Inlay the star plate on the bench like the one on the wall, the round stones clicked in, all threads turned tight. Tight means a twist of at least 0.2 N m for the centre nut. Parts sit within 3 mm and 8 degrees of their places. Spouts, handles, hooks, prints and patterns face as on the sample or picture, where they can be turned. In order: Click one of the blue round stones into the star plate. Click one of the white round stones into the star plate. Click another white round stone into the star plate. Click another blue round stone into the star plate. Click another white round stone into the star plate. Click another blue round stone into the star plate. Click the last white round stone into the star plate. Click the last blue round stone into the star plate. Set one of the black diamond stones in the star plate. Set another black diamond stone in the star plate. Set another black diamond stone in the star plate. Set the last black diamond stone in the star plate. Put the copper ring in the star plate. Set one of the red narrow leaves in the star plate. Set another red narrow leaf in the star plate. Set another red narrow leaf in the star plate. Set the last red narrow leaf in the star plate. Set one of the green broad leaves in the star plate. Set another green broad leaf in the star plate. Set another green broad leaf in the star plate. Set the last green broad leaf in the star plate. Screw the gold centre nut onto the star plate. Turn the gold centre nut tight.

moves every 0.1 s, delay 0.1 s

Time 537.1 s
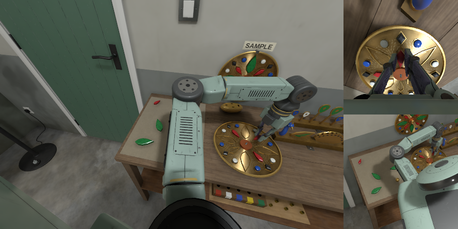C544 R599621341500600500539500408018e509562335

R500505499
R500505500500499500500
R500505500
R500504500
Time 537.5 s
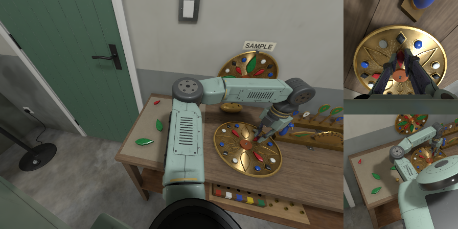C544 R599623341500600500541500409018e509562335

R500503500
R500503500
R500503500
R500503500
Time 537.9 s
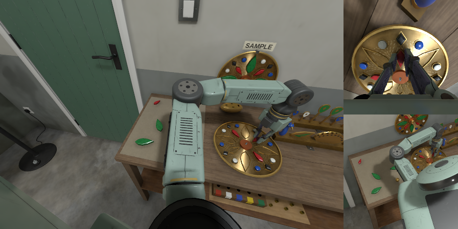C544 R599624341500600500541500409018e509563335

hold
hold
R500501500500500500510
R500501500500500500506
hold
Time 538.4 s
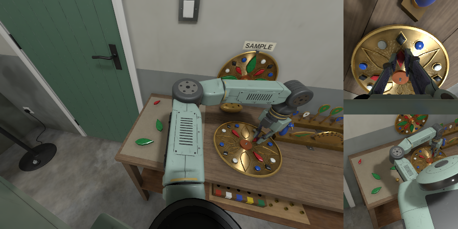C544 R599625341500600500541500409024e509564335

hold
R500499500
R500497500
R500494500
R500492500
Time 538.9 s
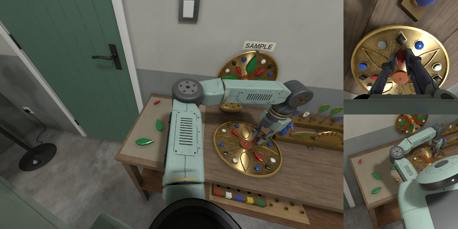C544 R599624341500600500541500409024e509563335

R497491502e498499500
R491490505
R482492510500499500506
R473494514500498500500
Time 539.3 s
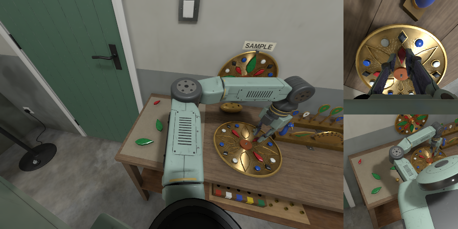C544 R596620342500600500541500409024e505562335

R464496519500497500500
R457498524500496500500
R452499527500496500500
R451500527500497501500
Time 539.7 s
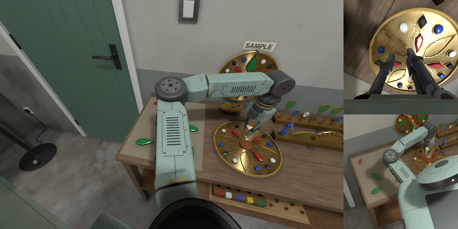C544 R581619350500600500545500411030e489561334

R452500526500497501500
R452500526500496500500
R451500526500496500500
R452500526500496501500
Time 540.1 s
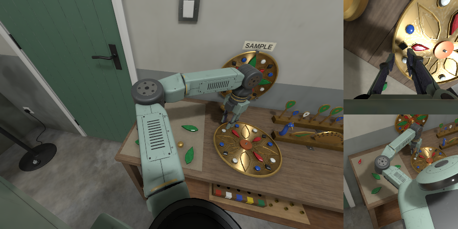C544 R560619361501600500549500413030e473562329

R452500527500497501500
R453500526500497500500e473507489
R451500527500496500500e474506488
R451500527500496500500
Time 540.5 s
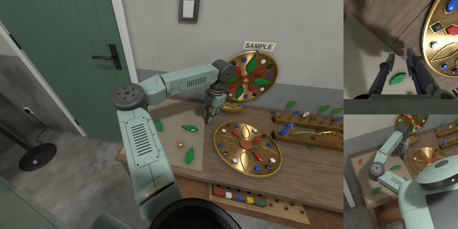C544 R540618372500600500554500416030e462564324

R452500526500497501500
R451500526500497501500
R452500526500496500500
R451500527500496500500
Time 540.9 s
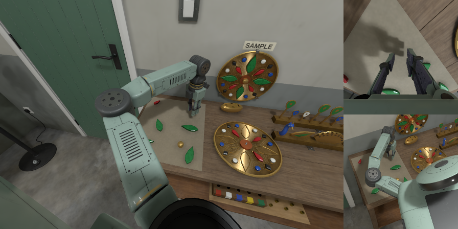C544 R522618382500600500557500418030e456564321

R451500527501496501500
R452500527501497501500
R453500526500497500500
R452501526500496500500
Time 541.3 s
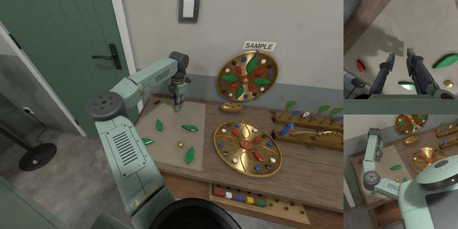C544 R499618395500600500562500421030e451565318

R454501525501496501500
R457501523501497501500
R465502519501498501500
R472502516500498500500
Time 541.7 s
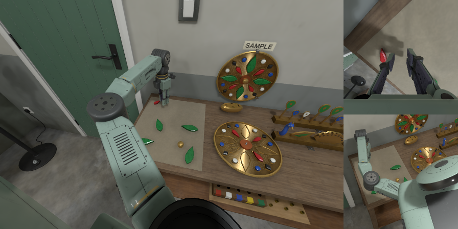C544 R480619404500600500566499425030e453566319

R481502512
R488501507501499501500
R493501504
R496500502
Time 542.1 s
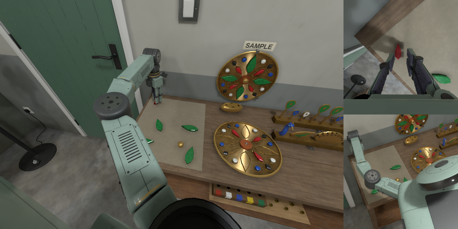C544 R473620409500600499567499426030e455567321

hold
R500500501
hold
hold
hold
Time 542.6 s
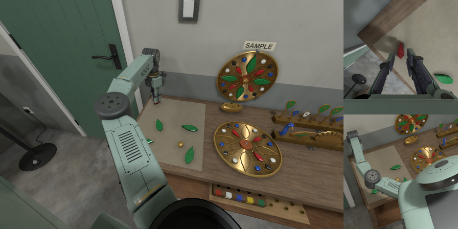C544 R472620409500600500567500426030e455567321

R500503500
R500506501
R500509501
R500509501
R500509500
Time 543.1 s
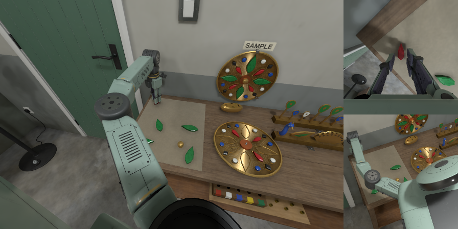C544 R472622410500600500567500426030e455568321

R500508500
R500505500
R500503500
hold
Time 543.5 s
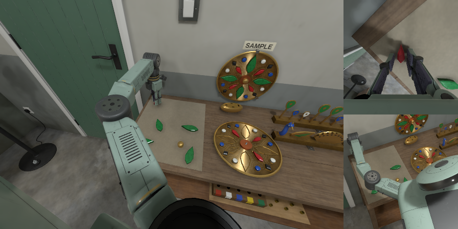C544 R472625410500600500567500426030e455569321

R500500500499500499481
hold
R500500500500500500500
hold
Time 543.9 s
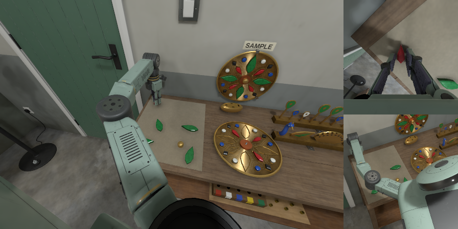C544 R472625410501600499567499426019e455569321

hold
hold
hold
R500500500500500500490
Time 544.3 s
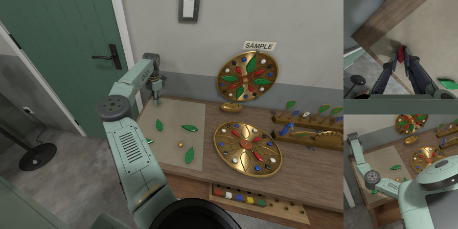C544 R472625410500600500567500426018e455569321

hold
hold
hold
hold
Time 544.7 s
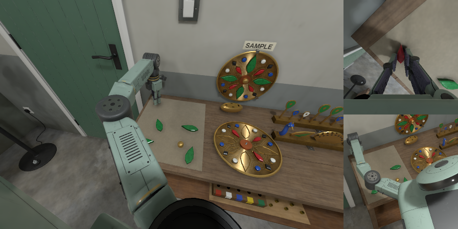C544 R472625410500600500567500426018e455569321

R500498500
R500495500
R500491500
R501489499
R505488496
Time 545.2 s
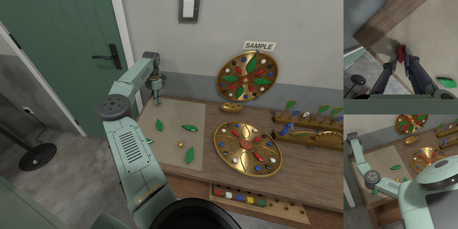C544 R472623410500600500567500426018e455568321

R511489491500501500500
R519491483500502500500
R526493476500503500500
R533496470499503500500
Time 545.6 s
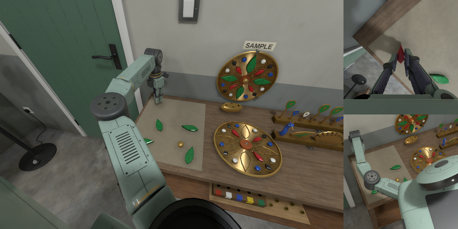C544 R476619406500600500566500425018e452566319

R538498466499504499500
R542500463499504499500
R541500463499504499500e492502494
R541500463499504500500
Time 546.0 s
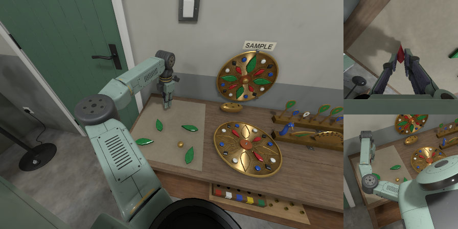C544 R491618392500600500562501422018e446564314

R540501464499504500500
R541500463499504499500
R541500464499504499500
R541500464499504499500
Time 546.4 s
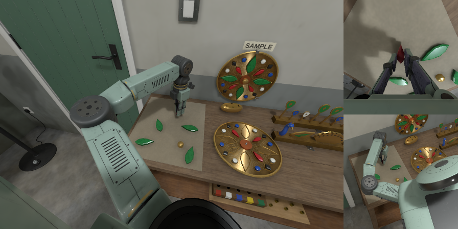C544 R510618375500600500557500418018e445564313

R542500463499505500500
R540500464500505500500
R541500464500504499500
R540500464499504499500
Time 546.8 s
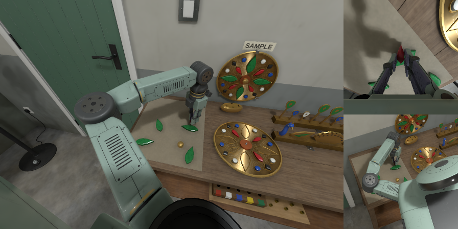C544 R525618362500600500552500415018e448562315

R541500464499504500500
R540500464500504500500
R540500464500504500500
R538500465499504499500e526500515
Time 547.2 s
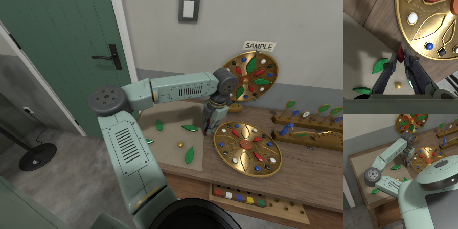C544 R544618345500600500546500411018e459559322

R536501468499504499500
R531502472499503499500
R526503477500503500500
R520504482
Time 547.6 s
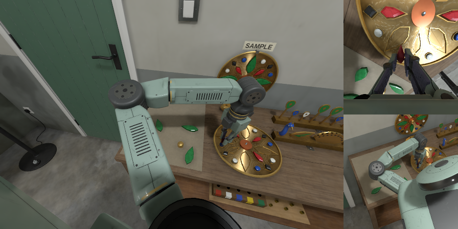C544 R557618333500600500542500409018e467559326

R515504486500502500500
R510504491
R507503494
R503502497
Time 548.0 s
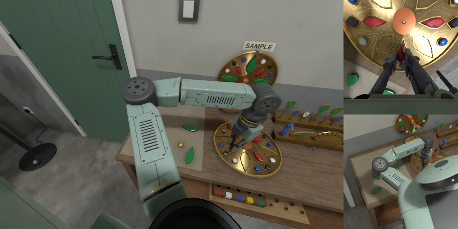C544 R564620327500600500540500408018e474559329

R502501498
hold
hold
hold
